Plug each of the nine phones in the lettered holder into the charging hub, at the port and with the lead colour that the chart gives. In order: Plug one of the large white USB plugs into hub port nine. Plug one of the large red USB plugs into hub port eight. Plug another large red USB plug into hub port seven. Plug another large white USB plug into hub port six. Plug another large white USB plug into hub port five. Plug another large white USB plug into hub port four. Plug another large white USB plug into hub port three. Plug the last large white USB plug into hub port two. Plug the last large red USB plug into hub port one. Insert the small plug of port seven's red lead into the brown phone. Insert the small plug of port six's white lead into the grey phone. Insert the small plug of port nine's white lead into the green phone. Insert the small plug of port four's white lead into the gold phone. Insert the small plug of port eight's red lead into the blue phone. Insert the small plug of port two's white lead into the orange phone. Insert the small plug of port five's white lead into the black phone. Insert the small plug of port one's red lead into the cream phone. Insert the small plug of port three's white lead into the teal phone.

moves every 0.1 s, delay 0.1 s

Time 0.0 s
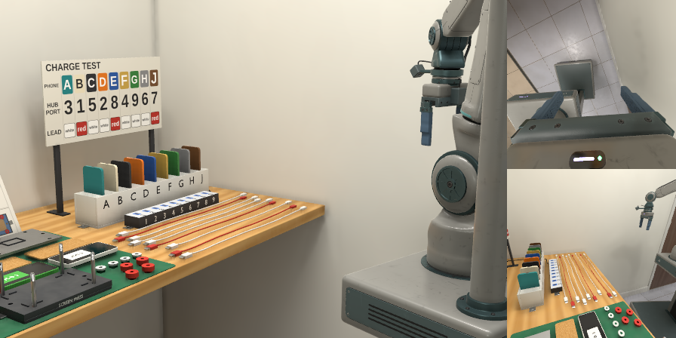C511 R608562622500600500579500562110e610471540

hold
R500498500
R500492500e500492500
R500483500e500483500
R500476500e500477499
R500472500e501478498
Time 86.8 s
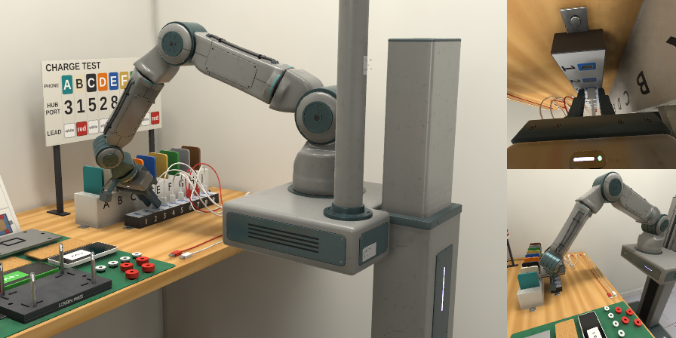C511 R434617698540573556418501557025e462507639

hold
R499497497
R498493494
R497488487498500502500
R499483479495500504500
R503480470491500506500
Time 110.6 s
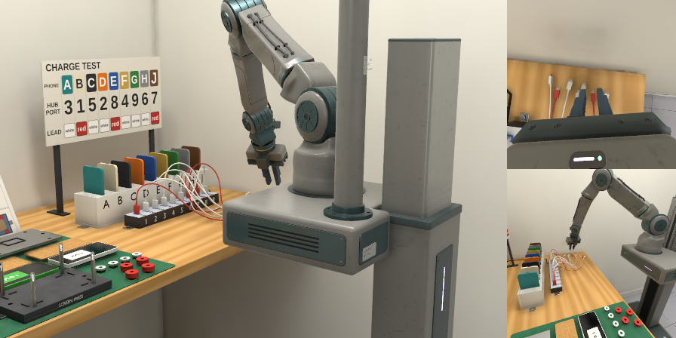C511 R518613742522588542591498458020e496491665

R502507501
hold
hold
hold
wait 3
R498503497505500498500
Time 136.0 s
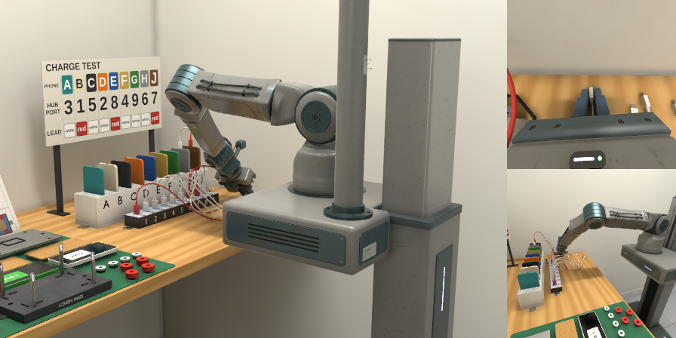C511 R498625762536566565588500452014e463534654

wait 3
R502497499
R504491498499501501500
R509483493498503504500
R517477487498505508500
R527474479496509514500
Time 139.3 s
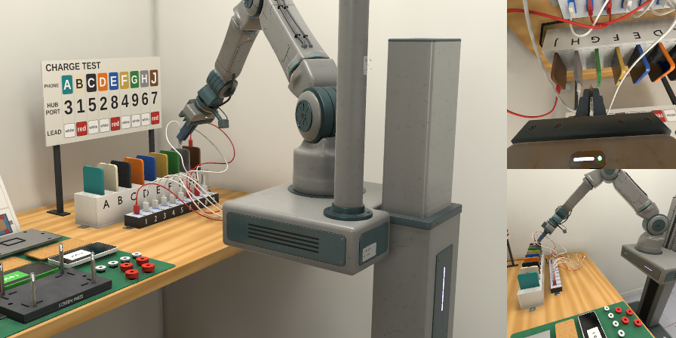C511 R448579747446575538443500418006e509480663

hold
R500500500
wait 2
R494501500
R488503500
R482505500
R481506500499500499500
R485506500
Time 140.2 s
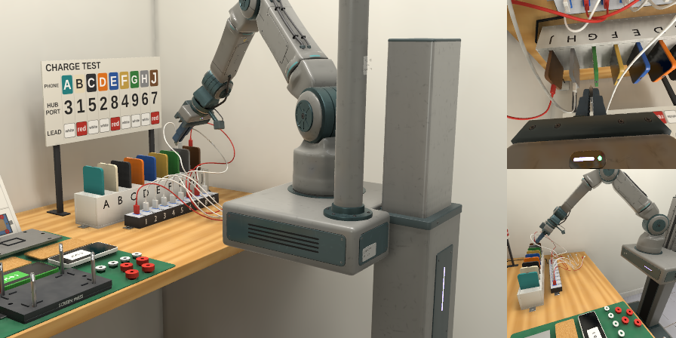C511 R445580748446575538443500418006e506482663

R491506500
R497507501
R499506501
R500507500
R501508499
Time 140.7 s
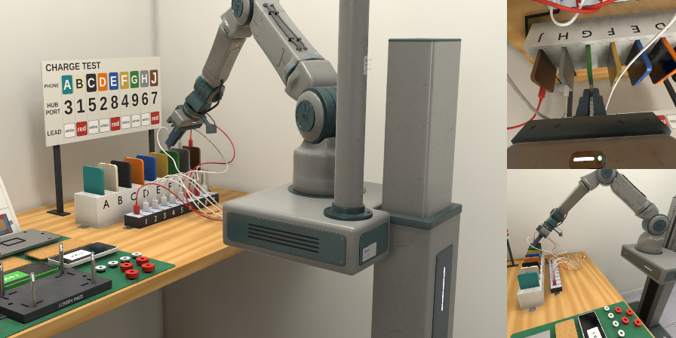C511 R439584748446575538443500418006e502485664

R501510499
R501511500
R500511500
hold
hold
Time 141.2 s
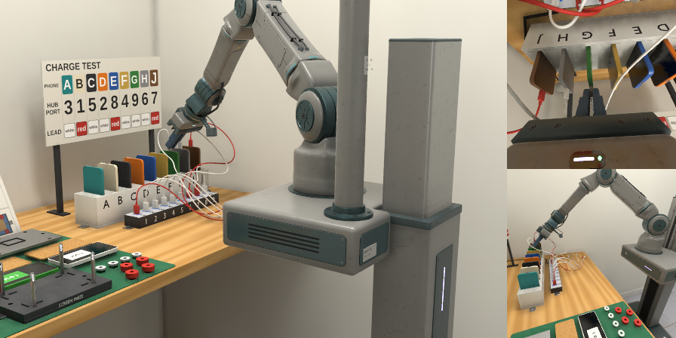C511 R439586748446575538443500418006e503486666

hold
R500508499
R500509499
hold
hold
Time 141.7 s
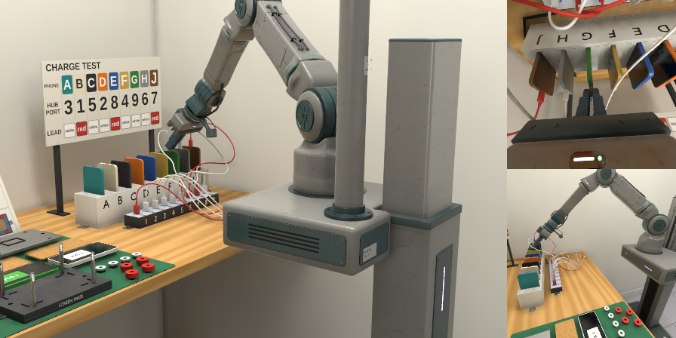C511 R439586748445574539443500418006e504486666

R500504500
R500501500
R500500500
R500500499500500500510
hold
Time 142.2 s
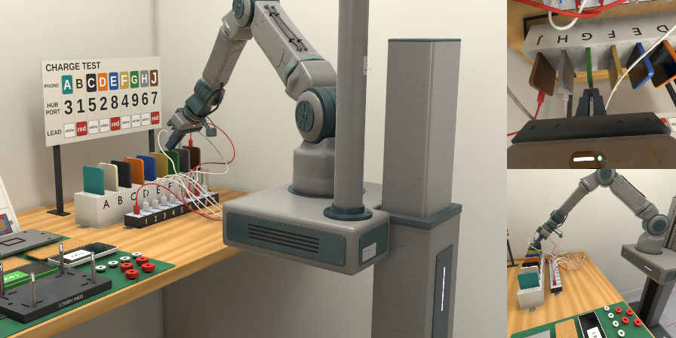C511 R439586748446575538443500418006e503486665

hold
hold
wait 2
R503496498
R507491496
R513482491
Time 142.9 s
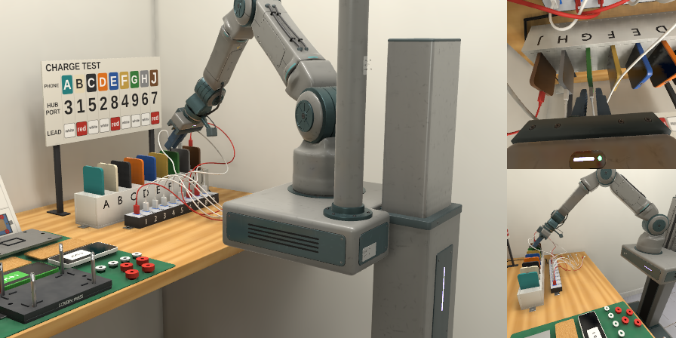C511 R440585747446575538443500418016e503485665

R519474487
R525465485
R530460486500500499500
R535463491500499497500
R539469496500497495500
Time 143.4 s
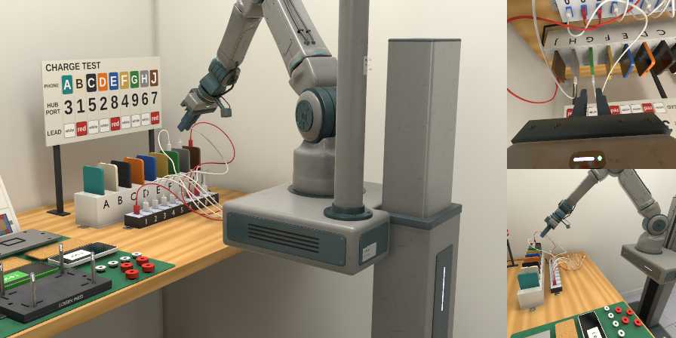C511 R450571741446575538442500418016e511472656

R544481503500492489500
R547492507501488484500
R547502509501483478500
R547509509501479474500
R547516508501475473500
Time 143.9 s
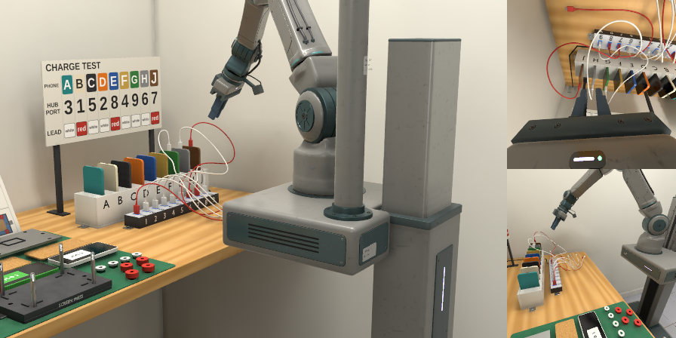C511 R475562743461587530462515409016e514467650

R548523508501473473500
R548529507501472474500
R546534506501471475500
R544539505502469476500
R542543506504467476500
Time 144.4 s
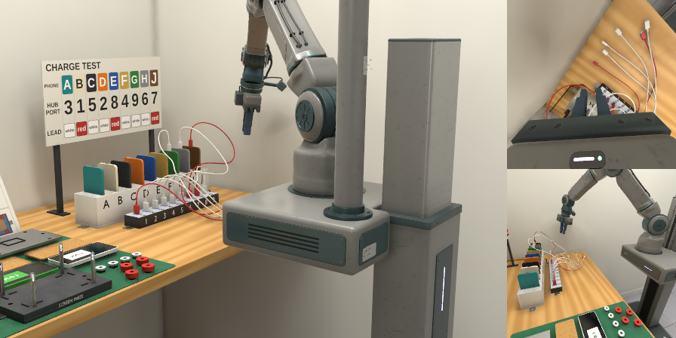C511 R497574746489597520514522403016e510474657

R537547506505467477500
R531549505506467477500
R524551504507469478500
R517552504507472479500
R511548503506478483500
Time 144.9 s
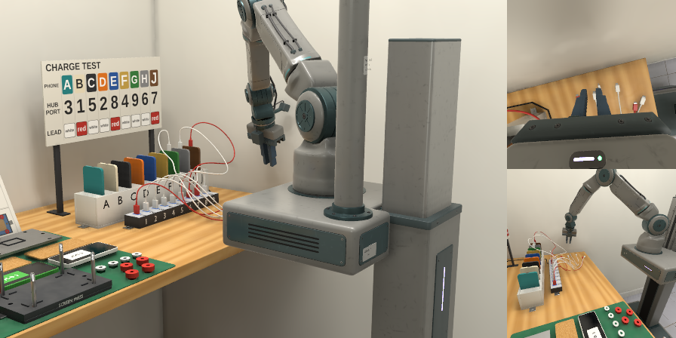C511 R515598749515594530572511431016e505484665

R505541502505485488500
R502528501503492494500
R501517500
R500507500
R500503499500500500500
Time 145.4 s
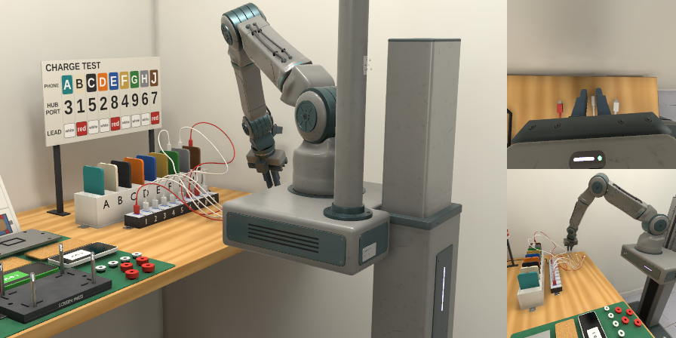C511 R519617750523588540587499451016e495497669

R500500499
hold
hold
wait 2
R498503497505500497496
R497507494510501494500
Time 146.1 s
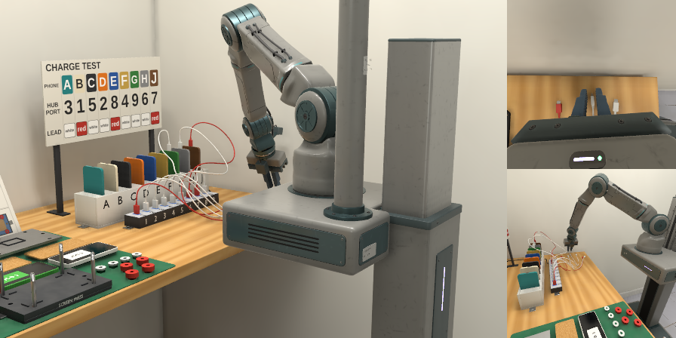C511 R519617749523588540587499451016e495498669

R494511490516501491500
R494511489519501489500
R496510492517501490500
R498508496512501493500
R502508501507501496500
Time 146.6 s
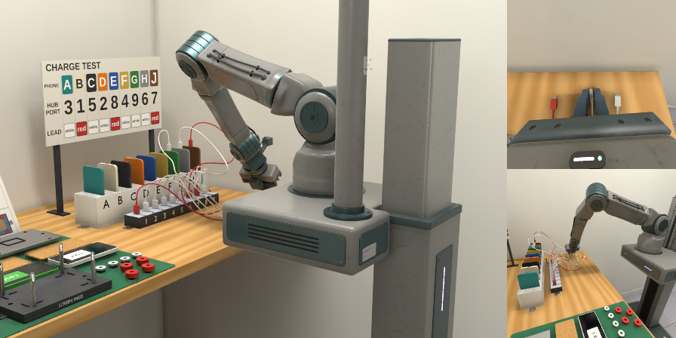C511 R516622745536572560586499450012e467517654

R503508503
R502505503
R501503501
hold
R500501500500500500488
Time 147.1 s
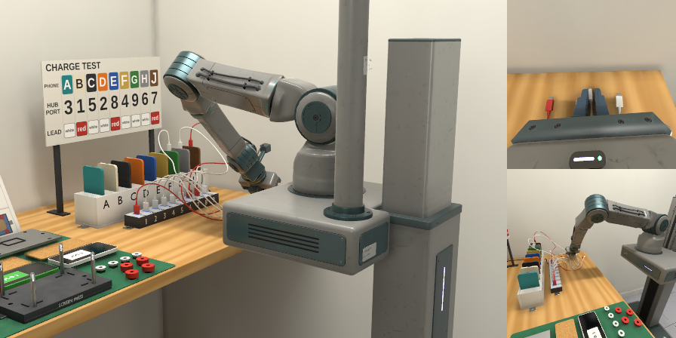C511 R517625746539567564586499449012e463526651

hold
R500501500
hold
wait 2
R500497500
R499491500499500501500
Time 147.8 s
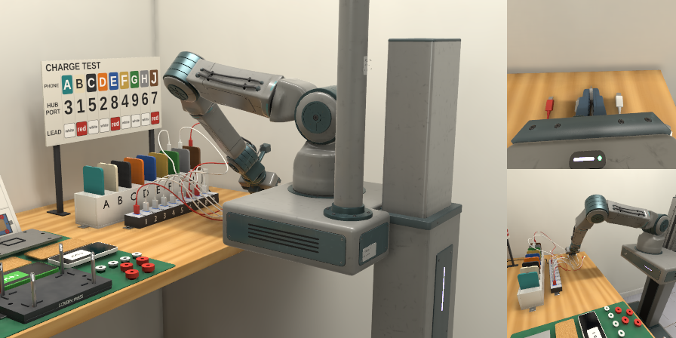C511 R517625746539566564586500449006e463526651

R497480501499502504500
R495471501498504507500
R491463501497508512500
R486457502495512517500
R480454501494516521500
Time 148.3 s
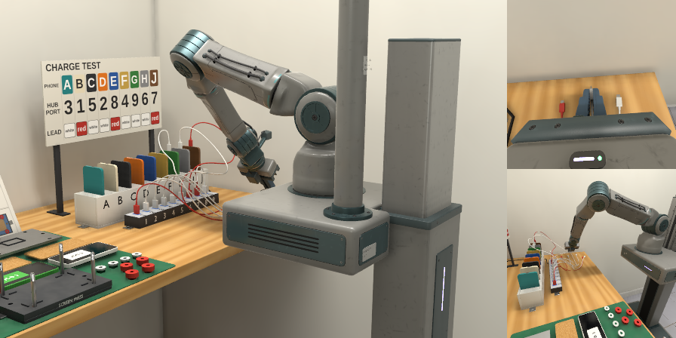C511 R515614746536572560582506444006e468511652

R477454498494518523500
R473457492494519523500
R471459486494519523500
R468464479495520523500
R467469472495521522500
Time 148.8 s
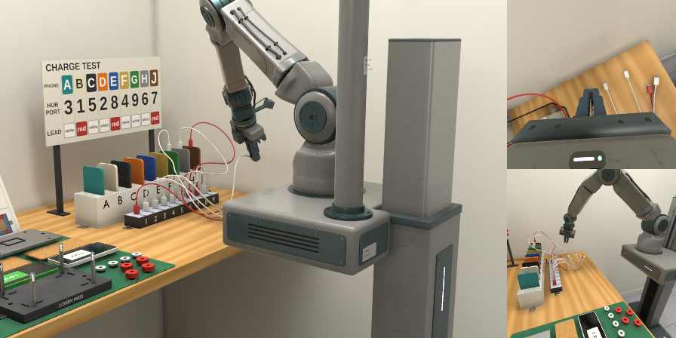C511 R503591744520588543554527420006e485484650

R465475466496521522500e516471476
R464478464497520522500e517472476
R462482466497520523500e516476477
R458484471497520524500
R453487481497520525500
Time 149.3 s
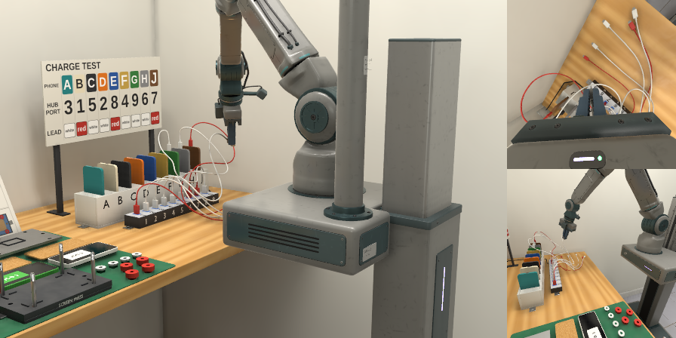C511 R487579729500594535513535407006e494469638

R451489493497520527500
R449493507496519528500
R449497518496518529500
R451503525495516528500
R456507527495514526500
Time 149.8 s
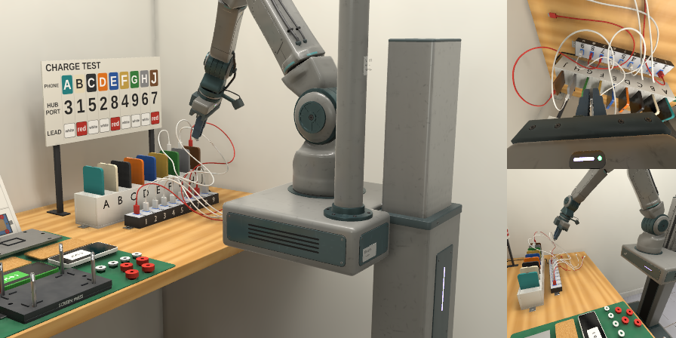C511 R462574724469589535465524409006e500467640

R464511525496511521500
R472512520498507515500
R482511513499503508500
R490508508500501503500
R496505504
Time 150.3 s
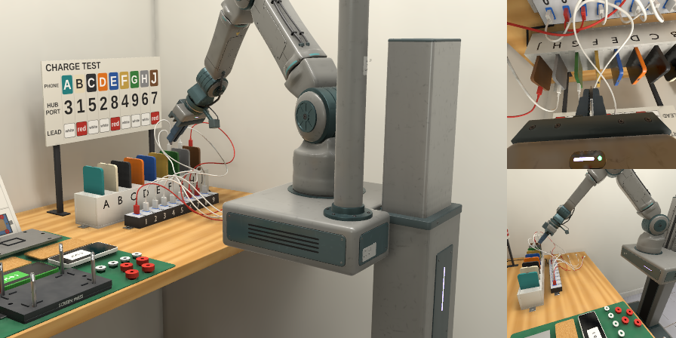C511 R442578736446576538443501418006e503476655

hold
hold
hold
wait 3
R494501500
R488502500
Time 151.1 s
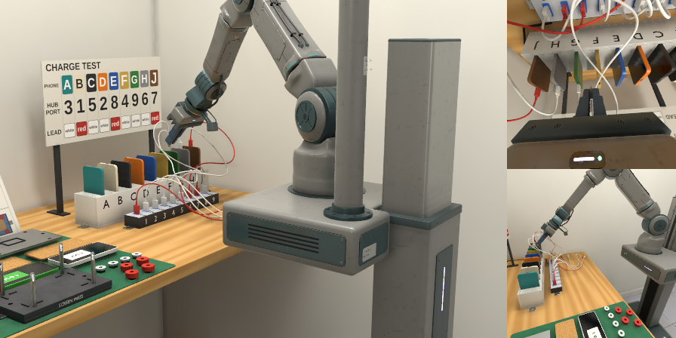C511 R441580737446575538443500418006e502477656

R482504500
R481506500
R485507500
R491507500
R496506499
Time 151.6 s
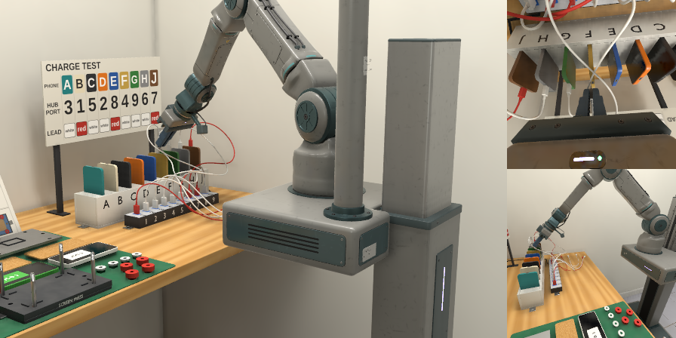C511 R433582737446575538443500418006e498481657

R499506500
R501507500
R501508500
R500509500
R500511500500500500500
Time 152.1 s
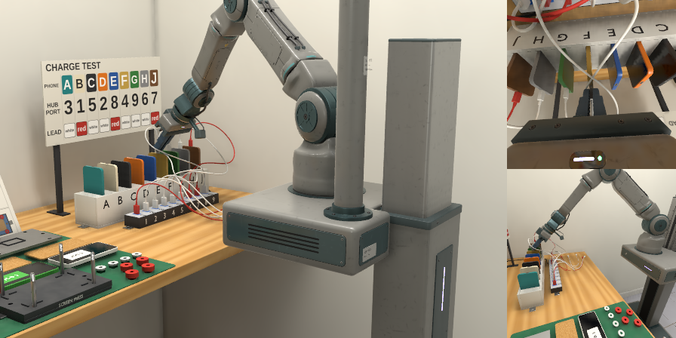C511 R432585737445574539443501418006e498482659

hold
R500510499
hold
hold
hold
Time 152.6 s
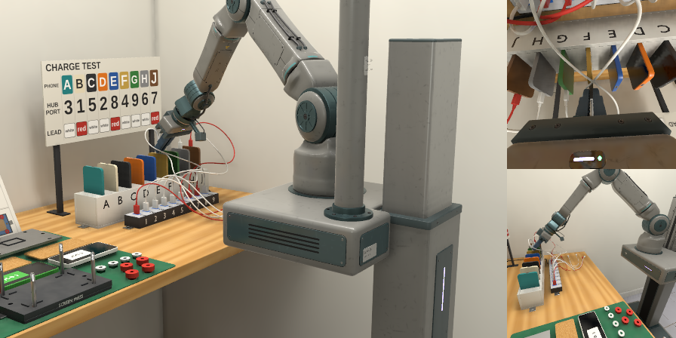C511 R432586737445574539443501418006e499483660

hold
R500502500
R500499500
hold
R500499500500500500510
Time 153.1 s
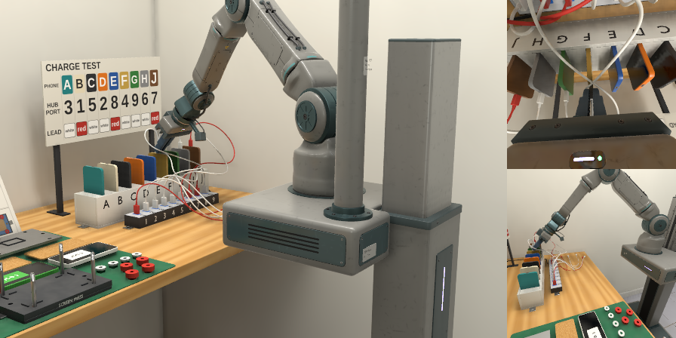C511 R432586737445574539443501418006e498483660

hold
hold
hold
hold
hold
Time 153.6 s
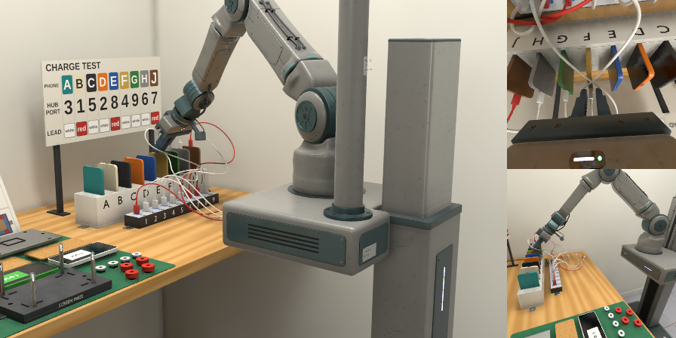C511 R432586737445574539443501418016e498483659

R503496498
R507491495
R513482491
R519474487
R526465485
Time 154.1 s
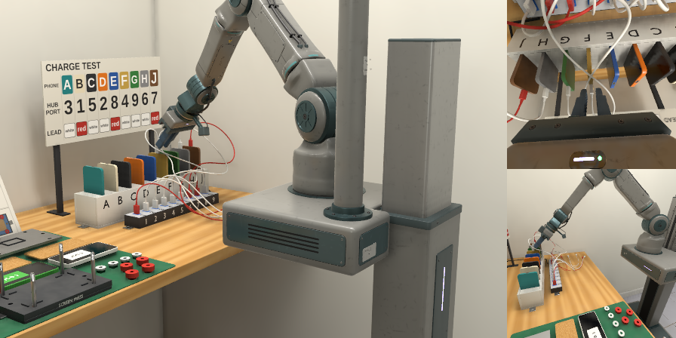C511 R436581735445574539443501418016e501479657

R531460485
R537462489
R543469492499500499504
R549480497498498495500
R552489500498494490500
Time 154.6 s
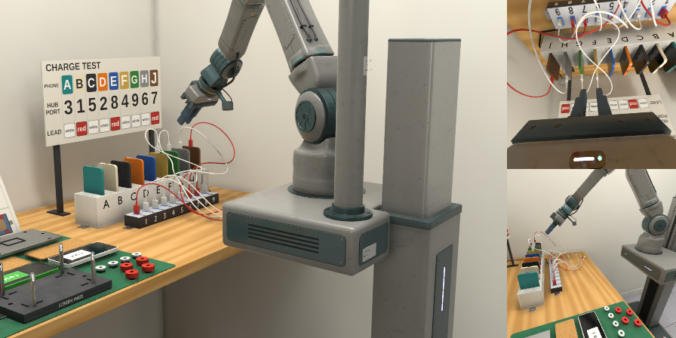C511 R454563729446575539443501418020e512464644

R552498501496489484500
R552504502495485478500
R552509503493482474500
R552514503492479474500
R553519505491476475500
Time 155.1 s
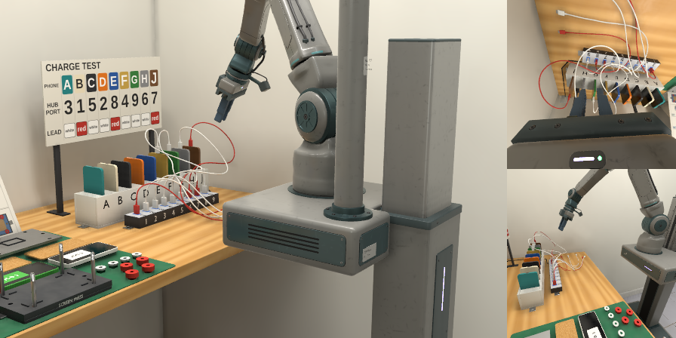C511 R478563729463590524462509408020e513462642

R553525506491474477500
R551531509492473479500
R547537510494472482500
R543542511496472485500
R537546512499471487500
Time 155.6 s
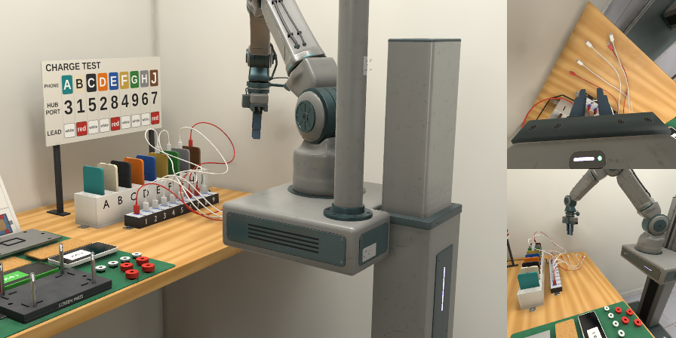C511 R504576732496600501510501401020e509473656

R529549513503471488500
R520551515506471489500
R506549518510471489500
R493546522513471488500
R477539525515472487500
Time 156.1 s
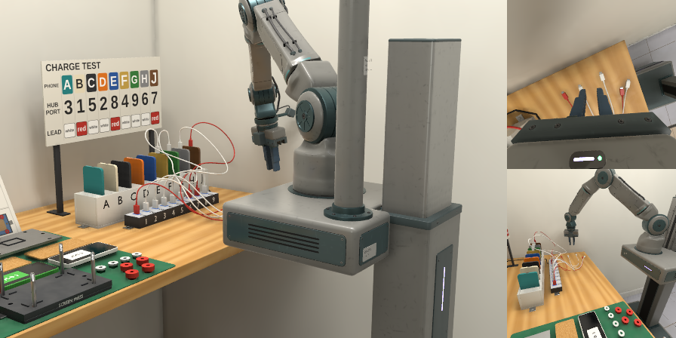C511 R517603741517598512562499422020e506486667

R468530529515474488500
R464521529513480491500
R468514525510486493500
R476508518506493496500
R484504511
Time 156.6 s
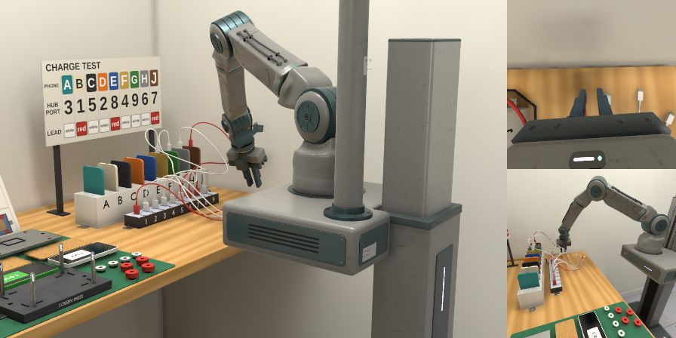C511 R504616754524590538586499448020e489502668

R493501505
hold
hold
hold
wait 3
R499500500500493500500
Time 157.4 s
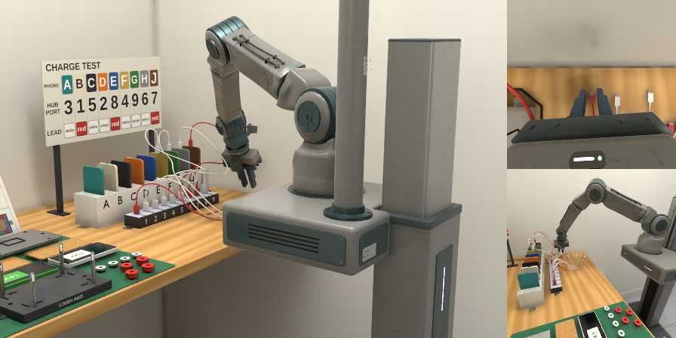C511 R500617756524588540587499450020e486506667

R498500501500486500500
R498500501500482500500
R498500501500484500500
R498500500500490500500
hold
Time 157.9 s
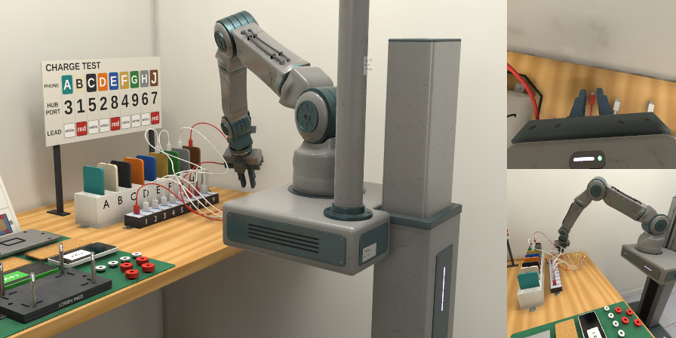C511 R499617757516588544594499467020e492502669

hold
hold
hold
hold
hold
R499503497505500499500
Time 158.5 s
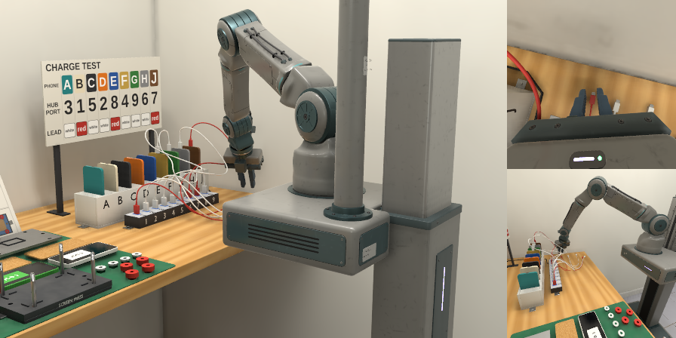C511 R499617757514588545596499473020e493501670

R498506494510501497500
R496508490515503495500
R496508490517506494500
R497508492515512495500
R498507495510517496500
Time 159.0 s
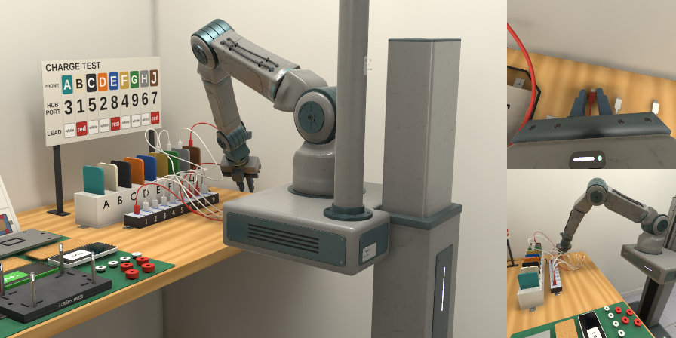C511 R498620753521578559595499469020e475510659

R500507500506515498500
R502508502503510499500
R503508503501505499500
R502507503
R502505502
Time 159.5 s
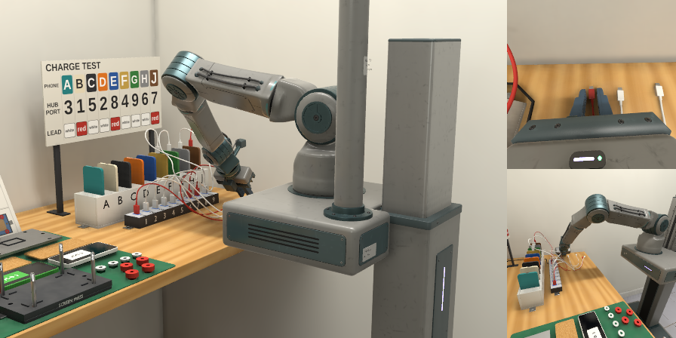C511 R498624753536571561586500450020e462527650

hold
hold
R500501501500500500480
hold
hold
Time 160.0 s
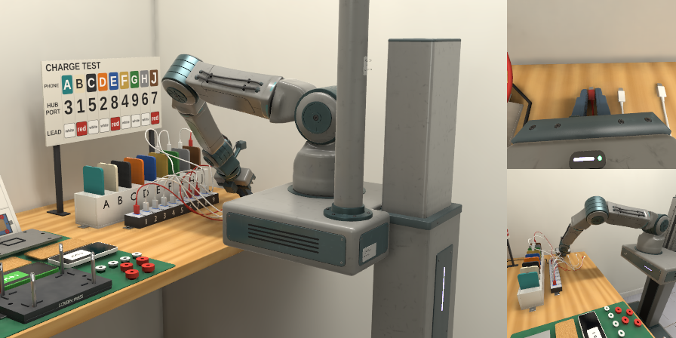C511 R498625754536571561586499449012e462528651

R500501500
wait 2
R501496499
R504491497499499499500
R509482493496498497500
R516477488492496493500
